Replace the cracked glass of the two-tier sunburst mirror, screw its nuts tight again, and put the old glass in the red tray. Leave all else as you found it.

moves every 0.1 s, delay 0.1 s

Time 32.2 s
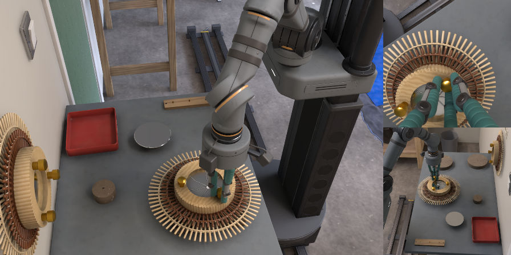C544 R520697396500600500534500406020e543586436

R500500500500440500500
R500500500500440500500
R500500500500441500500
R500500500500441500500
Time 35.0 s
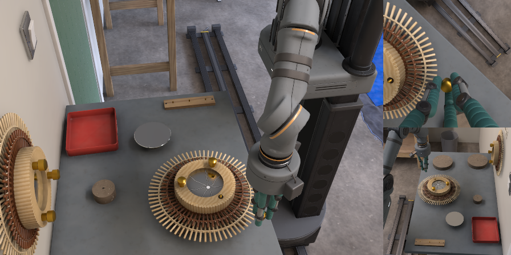C544 R543698379500600501600500497020e554590427

R512537491499531500500
R508538494499517500500
R504535497
R501524499
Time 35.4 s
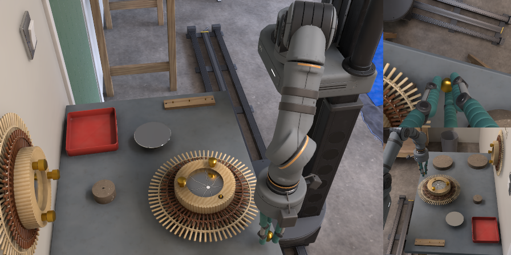C544 R548713375500600500591500459020e557599419

R500513500
R500505501
hold
hold
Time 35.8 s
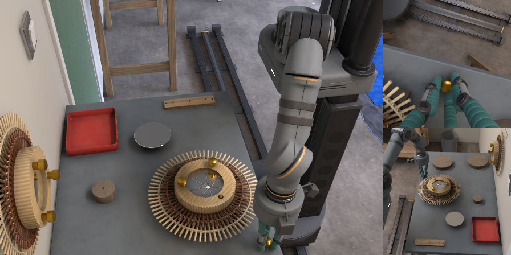C544 R548719375500600499591500459020e556603417

R500500500501500500514
hold
R500500500500500500500
hold
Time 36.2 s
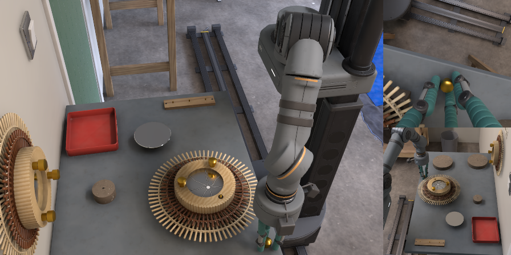C544 R548719375500600500591500459030e556604417

hold
hold
R500494500
R500484500
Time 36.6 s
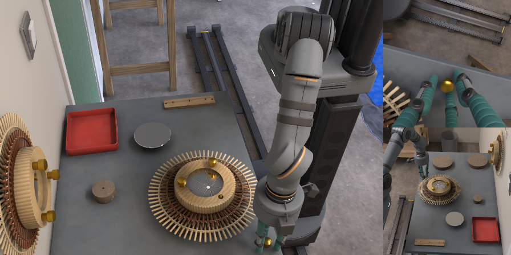C544 R548718375500600500591500459034e556604417

R499472502500512500500
R497463505500534500500e507477514
R493460510500551500500
R489461518501557500500
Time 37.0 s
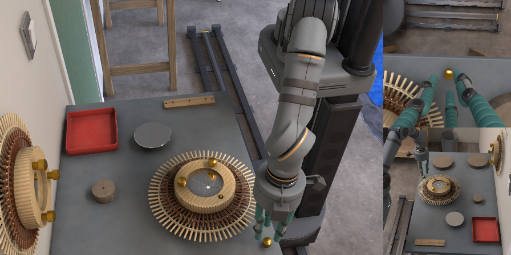C544 R546705376500600499573499432034e558596421

R482466526501559500500
R477473531500558500500
R476481534500558499500
R475487537501559499500
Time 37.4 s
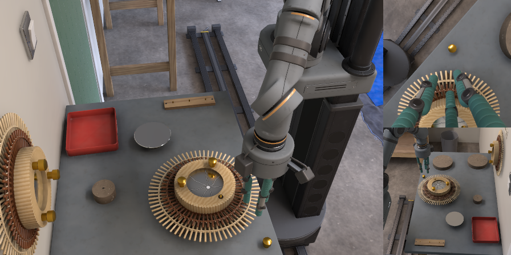C544 R539692388500600499494499400034e557585432

R474492538501558500500
R473495539501559500500
R473497539501558500503
R472499539501558500500
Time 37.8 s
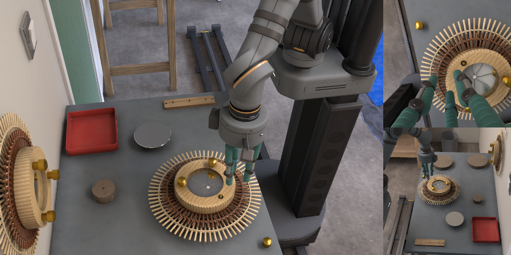C544 R528688405500600499420499440034e554579443

R474501537501551500500
R477501533501537500500
R484502524501522500500
R492504511
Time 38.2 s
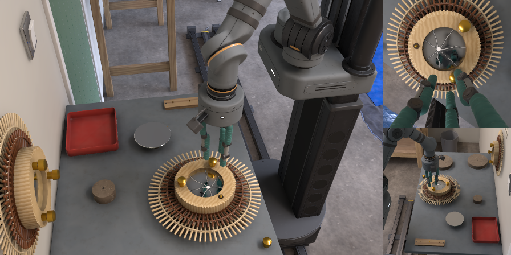C544 R517688420500600499400500502037e550576451

R498505502
hold
hold
hold
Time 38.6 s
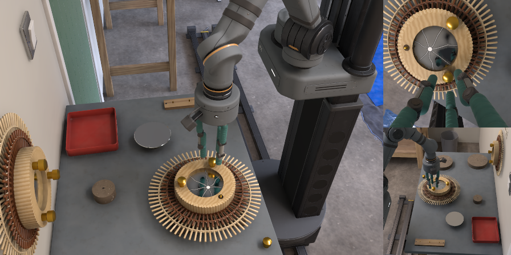C544 R516690421500600500400500506037e548577452

R500508500500520500495
R500517499500539500500
R500520499500537500500
R500517500500526500478
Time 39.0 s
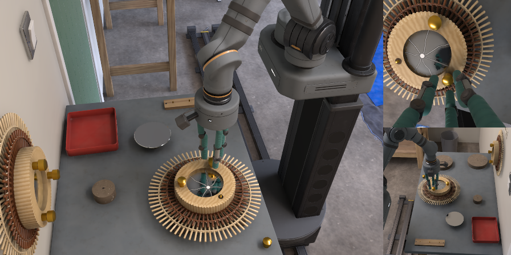C544 R516694421500600500408500540032e547579450

R500510501500514500500
hold
hold
hold
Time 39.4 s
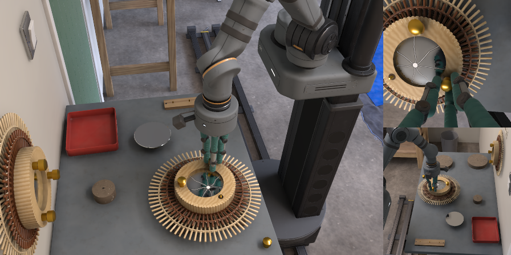C544 R516698421500600500417500556021e546581448

R501500500500500500500
hold
hold
R500500500500475500500
R500500500500450500500
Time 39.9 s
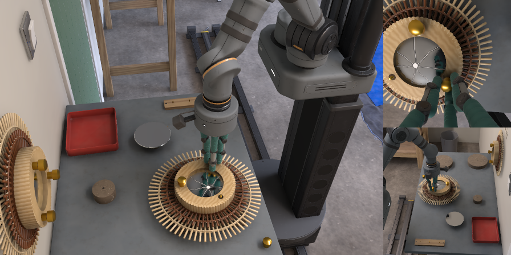C544 R516698421500600500417500556020e546581448

R500500500500440500500
R500500500500440500500e499499500
R500500500500440500500
R500500500500440501500
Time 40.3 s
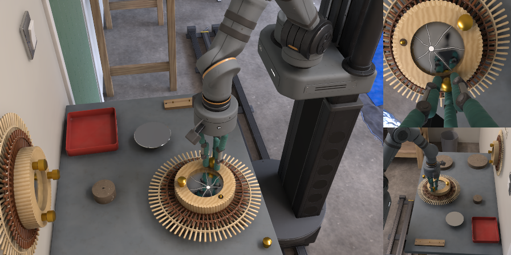C544 R516698421500600500402500479020e545580448

R500500500500440500500
R500500500500439500500
R500500500500441500500
R500500500500440500500
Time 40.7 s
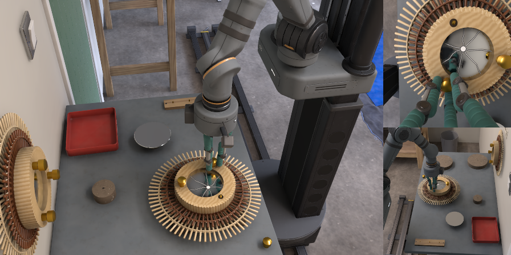C544 R516698421500600500456500410020e543579449

R500500500500440500500
R500500500500440500500
R500500500500440500500
R500500500500440500500
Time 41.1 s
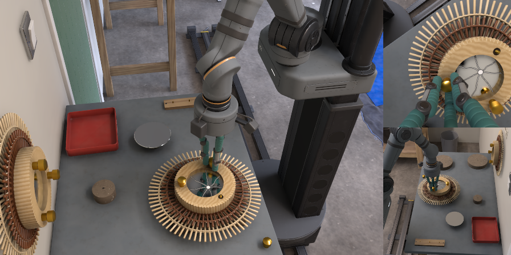C544 R516698421500600500542500409020e540578450

R500500500500440500500
R500500500500440500500
R500500500500440500500
R500500500500440500500
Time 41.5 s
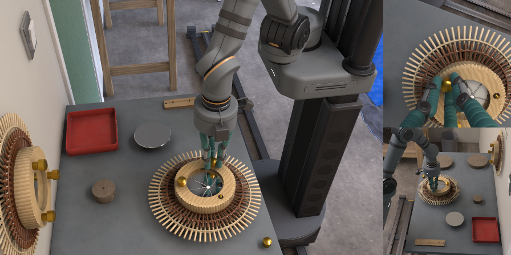C544 R516698421500600500597500476020e538578451

R500500500500441500500
R500500500500440500500
R500500500500440500500
R500500500500440500500
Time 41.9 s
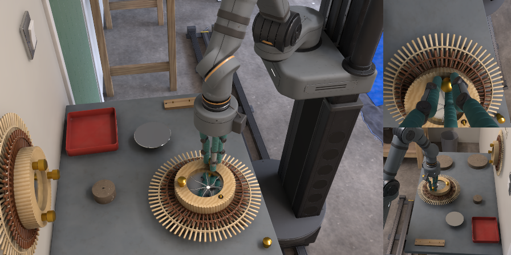C544 R516698421500600500579500561020e535578452

R500500500500440500500
R500500500500444500510
R500500500500465500508
R500500500500487500500
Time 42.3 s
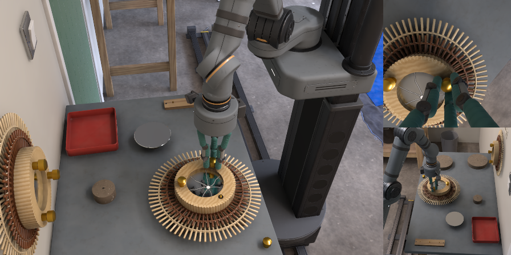C544 R516698421500600501514499599020e534578454

hold
hold
hold
R500500500499525500500e505499496
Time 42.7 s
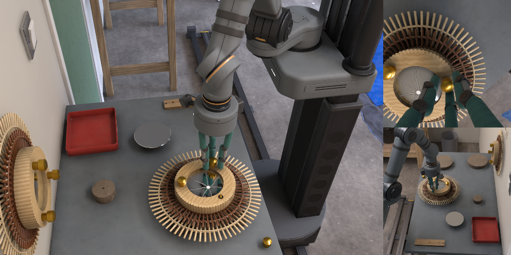C544 R516698421500600501493499600028e533578454

R500500500500550500500
R501500499500559500500
R500500499500560501500
R499500500500560500500
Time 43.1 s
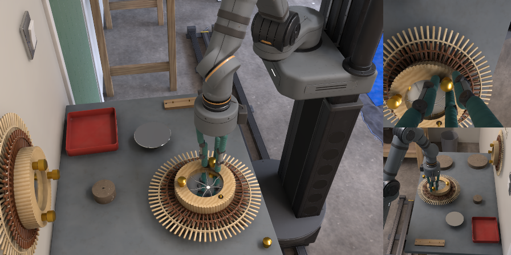C544 R516698421500600500558500581028e535578453

R500500500500560500500
R500500500500560500500
R500500500500559500500
R500500500500559500500
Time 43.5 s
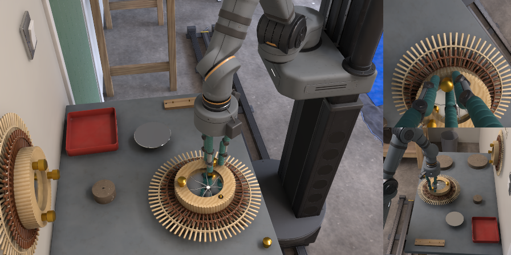C544 R516698421500600500600500505028e537578451

R500500500500560500500
R500500500500560500500
R500500500500560500500
R500500500500559500500
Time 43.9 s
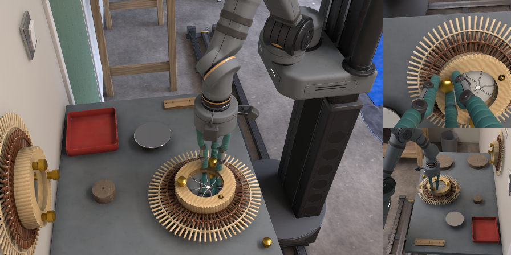C544 R516698421500600500567500425028e539578450

R500500500500560500500
R500500500500560500500
R500500500500560500500
R500500500500560500500
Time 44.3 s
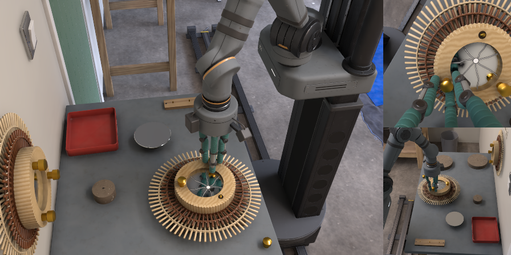C544 R516698421500600500483500401028e541579449

R500500500500559500500
R500500500500560500500
R500500500500560500500
R501500501501560500500
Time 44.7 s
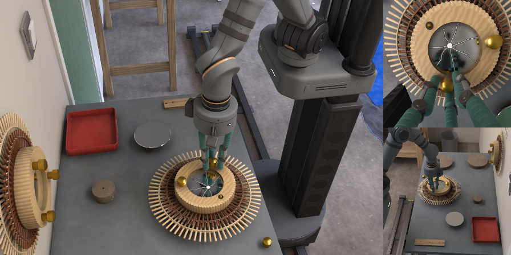C544 R516698421500600499413500451028e543579449

R501500500501560500500
R500500500500560501500
R500500500500556501486
R500500500500535500500
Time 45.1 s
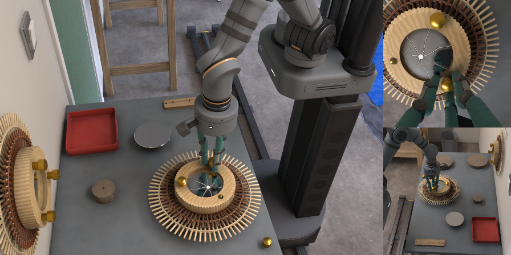C544 R516698421500600500407500538028e545580448

hold
R500500500
hold
R500500500500500500491
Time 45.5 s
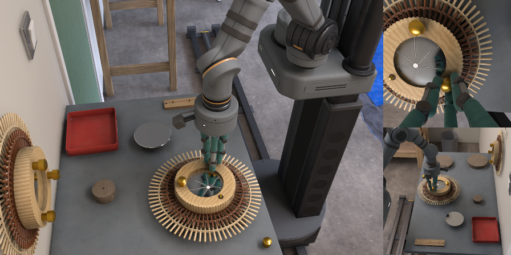C544 R516698421500600500417500556020e546581448

hold
hold
R500500500500475500500e502501500
R500500500500450500500
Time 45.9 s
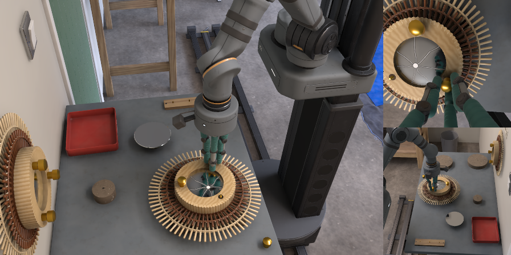C544 R516698421500600500415500552020e546581448

R500500500500441500500
R500500500500440500500
R500500500500440501500
R500500500500440500500
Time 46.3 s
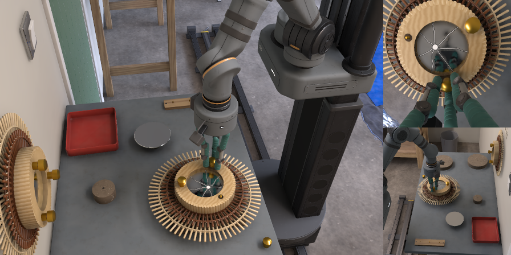C544 R516698421500600500405500468020e545580448

R500500500500440500500
R500500500500440500500
R500500500500440500500
R500500500500441500500
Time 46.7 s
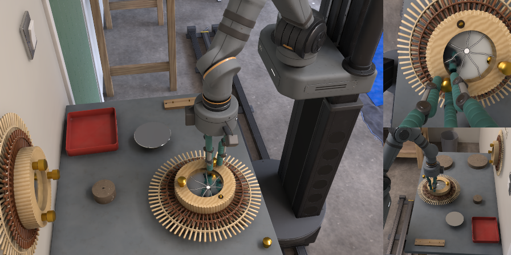C544 R516698421500600500456500410020e543579449

R500500500500440500500
R500500500500440500500
R500500500500440500500
R500500500500440500500
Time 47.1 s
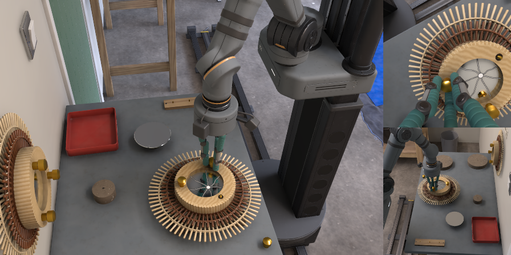C544 R516698421500600500552500415020e540578450

R500500500500441500500
R500500500500440500500
R500500500500440500500
R500500500500440500500
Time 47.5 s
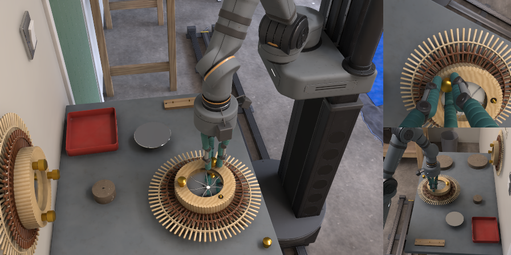C544 R516698421500600500599500487020e538578451

R500500500500440500500
R500500500500440500500
R500500500500441500500
R500500500500441500500
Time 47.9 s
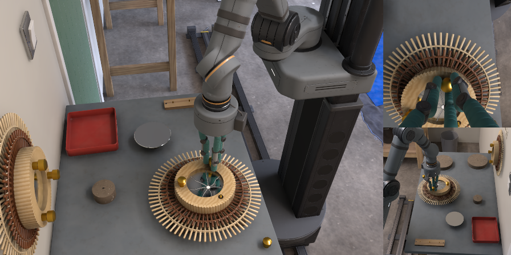C544 R516698421500600500572499570020e535578452

R500500499500440500500e499500502
R500500500500444500510
R500500500500465500507
R500500500500487500500
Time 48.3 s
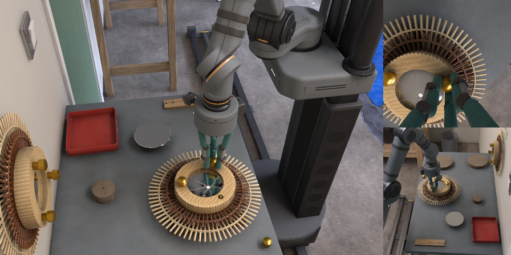C544 R516698421500600501498499600022e534578454

hold
hold
hold
R500500500499525500500
R500500500499550500500
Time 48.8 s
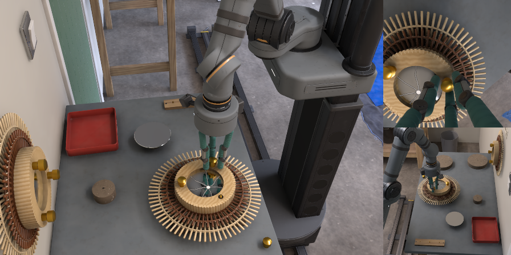C544 R516698421500600501493499600027e534578454

R500500500500560500500
R500500499500559500500
R500500499500560500500
R500500500500560500500
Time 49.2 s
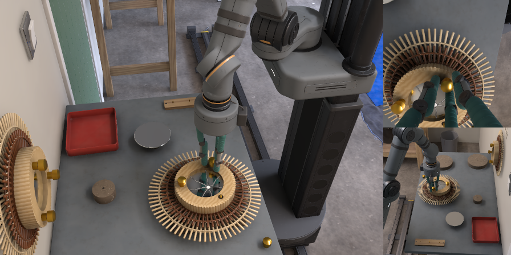C544 R516698421500600500567500574027e536578453

R500500500500560500500
R500500500500560500500
R500500500500559500500
R500500500500560500500e508501496
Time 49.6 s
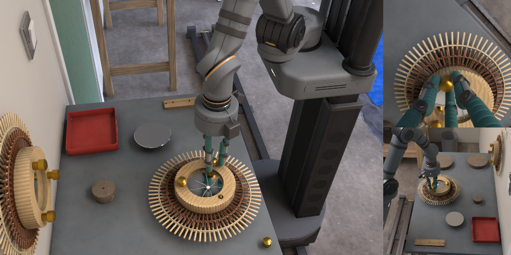C544 R516698421500600500600500494027e537578452

R500500500500560500500
R500500500500560500500
R500500500500559500500
R500500501500559500500
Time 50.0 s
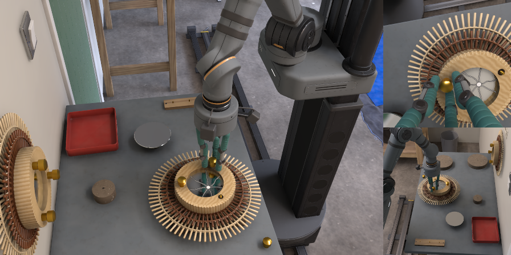C544 R516698421500600500557500418027e540578450

R500500500500560500500
R500500500500560500500
R500500500500559500500
R500500500500560501500
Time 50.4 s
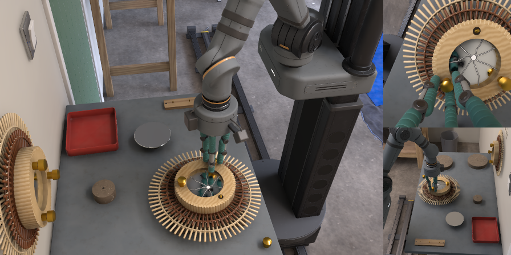C544 R516698421501600500472500404027e542579449

R500500500500561501500
R500500500500560500500
R500500500500560500500
R500500500500560500500
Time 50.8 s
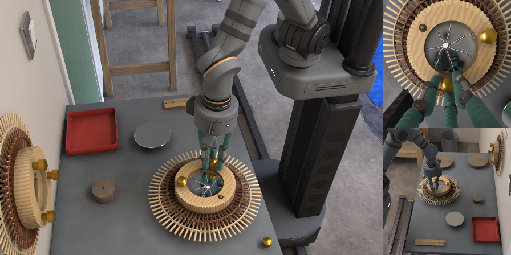C544 R516698421500600500408500462027e544580449

R500500500500560500500
R500500500500555500487
R500500500500535500500
R500500500501513500500
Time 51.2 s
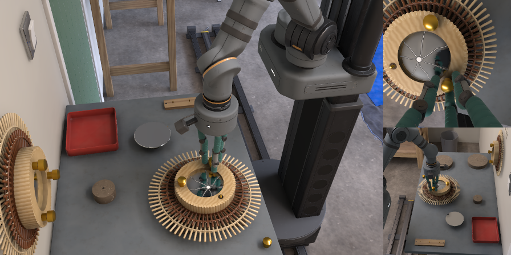C544 R516698421500600500411500546027e546581449

hold
R500500500500500500500
hold
R500500500500500500492
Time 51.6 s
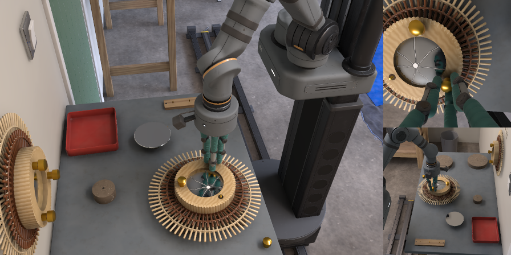C544 R516698421500600500417500556020e546581448

hold
hold
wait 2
R500500500500475500500
R500500500500450500500
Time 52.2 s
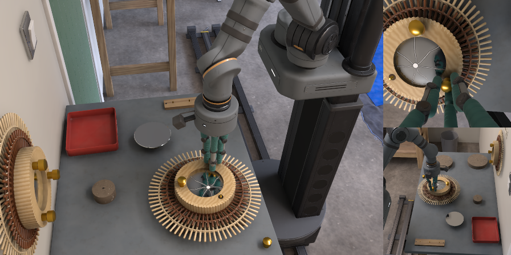C544 R516698421500600500417500556020e546581448

R500500500500441500500
R500500500500440500500
R500500500500440500500
R500500500500441500500e498499500
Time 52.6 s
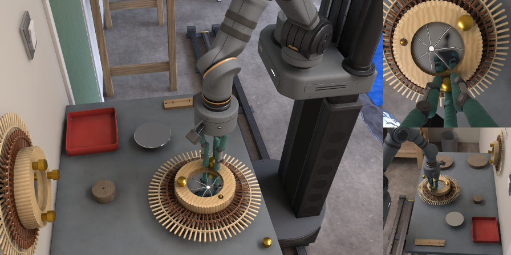C544 R516698421500600500401500490020e544580449

R500500500500440500500
R500500500500439500500
R500500500500440500500
R500500500500440500500
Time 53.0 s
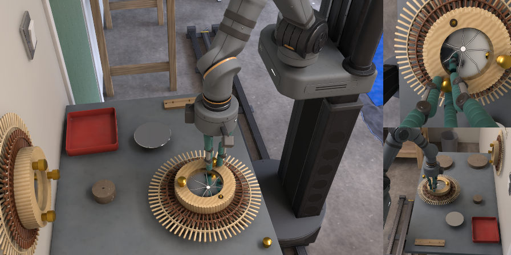C544 R516698421500600500456500410020e543579449

R500500500500440500500
R500500500500440500500
R500500500500440500500
R500500500500440500500
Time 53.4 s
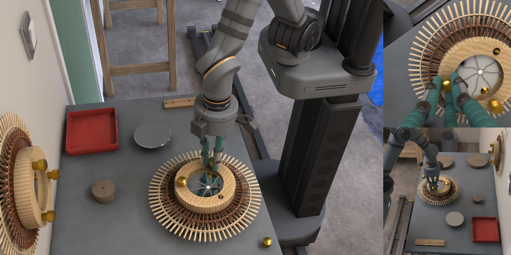C544 R516698421500600500542500409020e540578450

R500500500500440500500
R500500500500439500500
R500500500500439500500
R500500500500441500500
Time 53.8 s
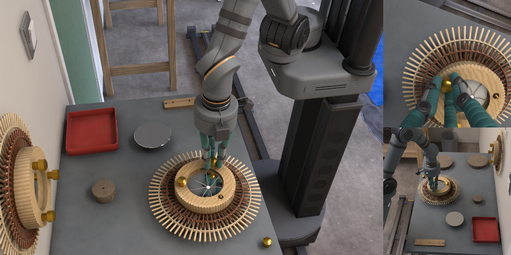C544 R516698421500600500594500466020e538578451

R500500500500441500500
R500500500500441500500
R500500499500439500500
R500500499500439500500
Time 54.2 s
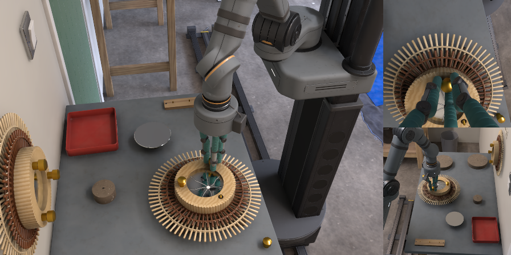C544 R516698421500600500580500561020e535578453

R500500500500441500500e499500502
R500500500500444500510
R500500500500466500508
R499500500500487500500
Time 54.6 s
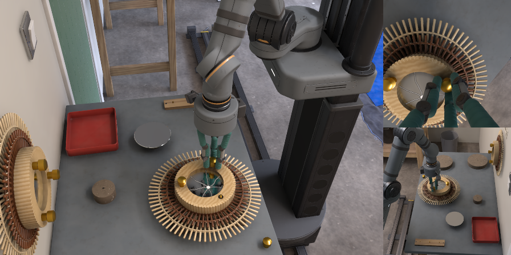C544 R516698421500600501504499600022e534578454

hold
hold
hold
hold
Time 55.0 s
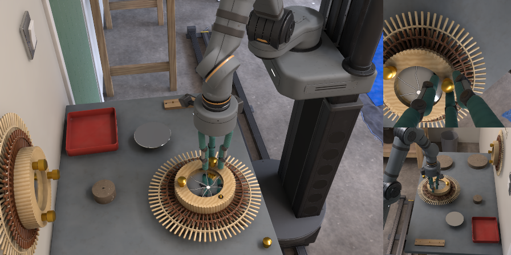C544 R516698421500600501493499600030e534578454

hold
hold
R501500500500525500500
R500500500500550500500
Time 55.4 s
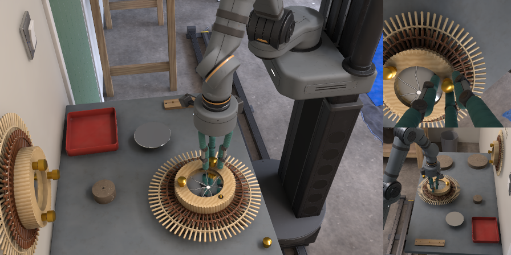C544 R516698421500600501497499600028e534578454

R500500500500559500500
R500500500500559500500
R500500500500559500500
R500500500500559500500
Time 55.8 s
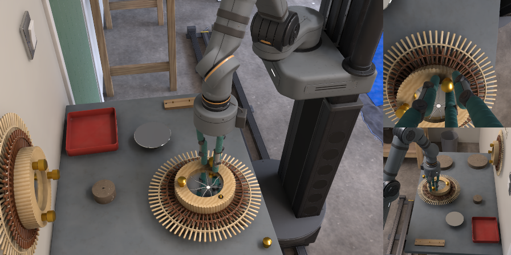C544 R516698421501600500575499567028e535578453

R500500500500561500500
R500500500500560500500
R500500500500560500500
R500500500500560500500e509501495
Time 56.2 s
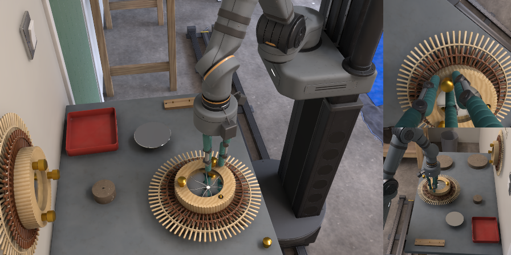C544 R516698421501600500599499483028e537578452

R500500500500560500500
R501500500501560500500
R500500500501559500500
R499500500500560501500
